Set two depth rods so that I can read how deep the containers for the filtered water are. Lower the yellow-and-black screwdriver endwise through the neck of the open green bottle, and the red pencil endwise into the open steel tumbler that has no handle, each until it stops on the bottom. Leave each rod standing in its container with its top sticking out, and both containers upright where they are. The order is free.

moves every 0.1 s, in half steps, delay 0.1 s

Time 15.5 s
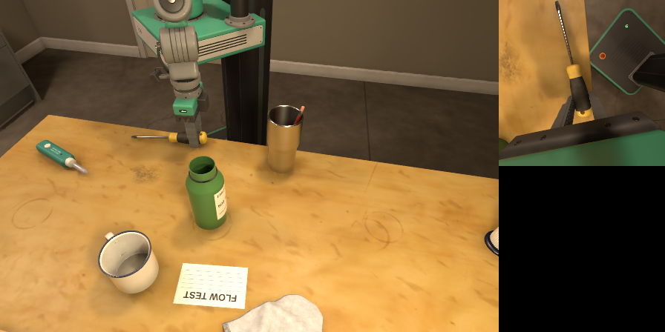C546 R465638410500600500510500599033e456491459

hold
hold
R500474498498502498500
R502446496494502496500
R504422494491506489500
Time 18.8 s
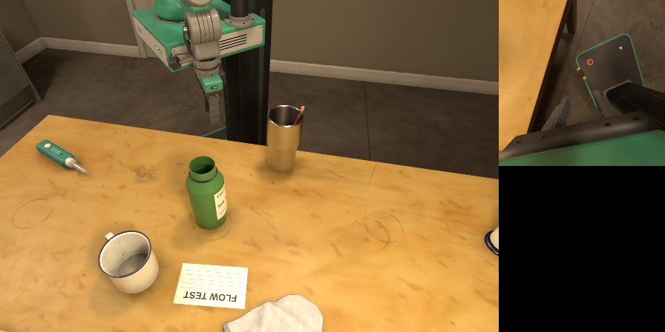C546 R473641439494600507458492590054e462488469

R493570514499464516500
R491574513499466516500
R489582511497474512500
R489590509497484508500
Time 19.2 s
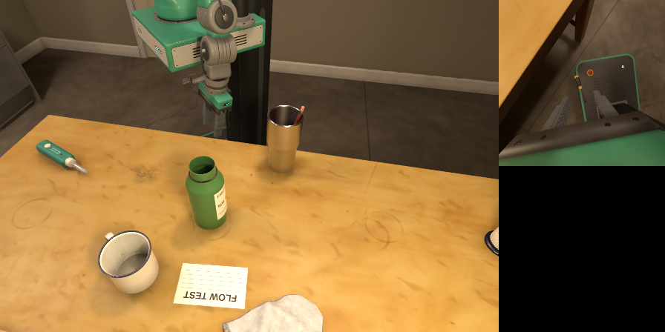C546 R471657441482598503439486578054e473501461

R488594507
R486596505498498500500
R482596505
R482596503
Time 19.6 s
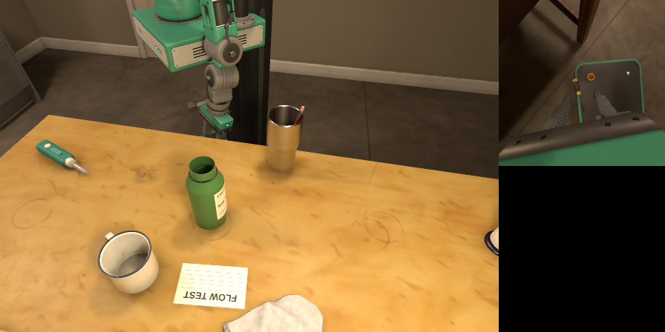C546 R468678443480598503437485576054e478519453

R480594501
R478590499
R478580499
R482568499
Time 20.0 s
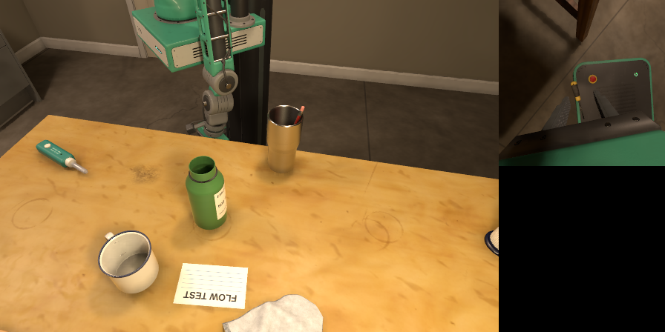C546 R463697443480598502437485576054e477538448

R484552501
R490536501
R494518498
hold
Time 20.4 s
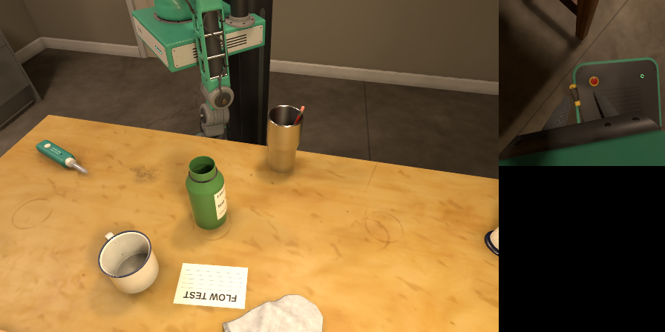C546 R461705443480598502437486576054e476546446

hold
hold
hold
R500506500e498508504
R500518500e498520504
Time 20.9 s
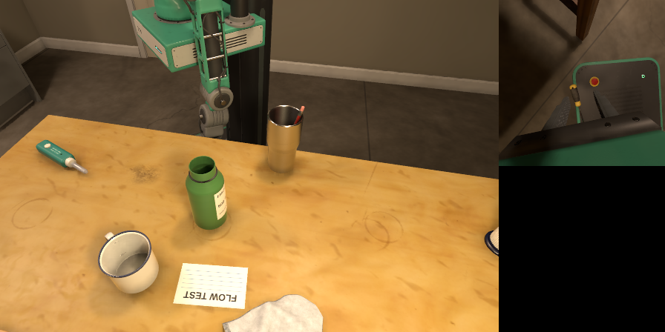C546 R461706443480598502437486576054e475546447

R500532502e498532502
R500544502e500544500
R500554500e500554500
R500554498e500554500
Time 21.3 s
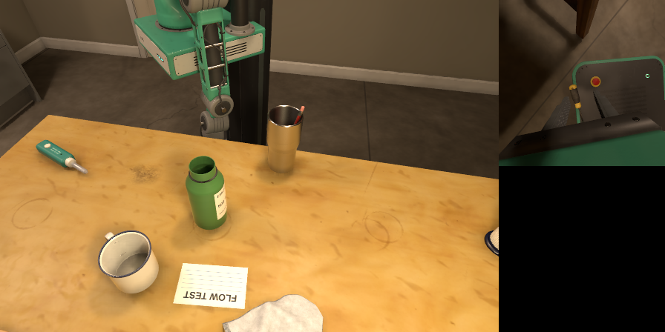C546 R461715443480598502437486576054e475555447

R500550500e500550500
R500546500e500546500
R500546500e500546500
R500544500e500544500
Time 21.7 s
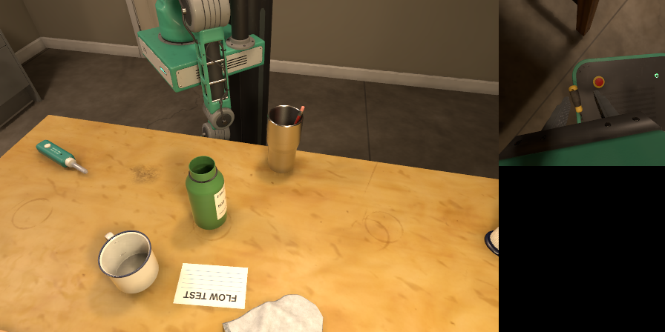C546 R461725443480598502437486576054e475566447

R500542500e500542500
R500542500e500542500
R500542500e500542500
R500540500e500542500
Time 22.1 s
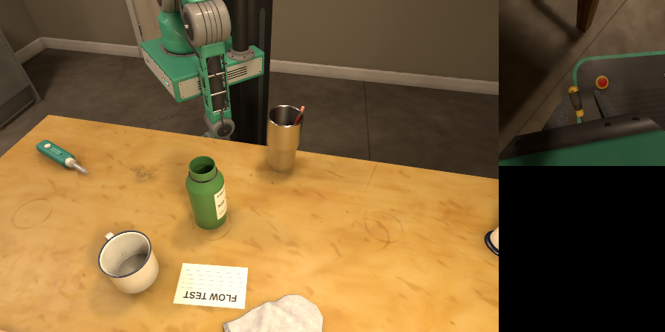C546 R461735443480598502437486576054e475575447

R500538500e500538500
R500536500e500536500
R500530500e498532502
R500518500e498520502
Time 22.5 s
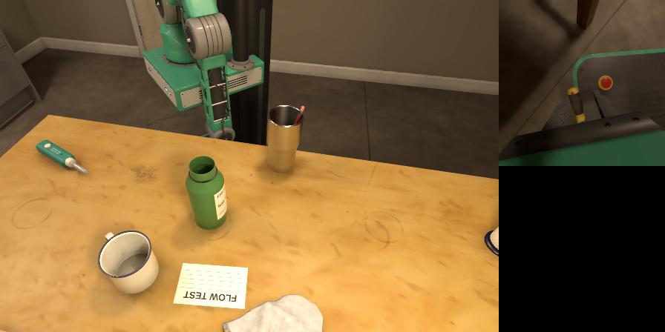C546 R461742443480598502437486576054e475582447

Re500506500
R500502502
hold
hold
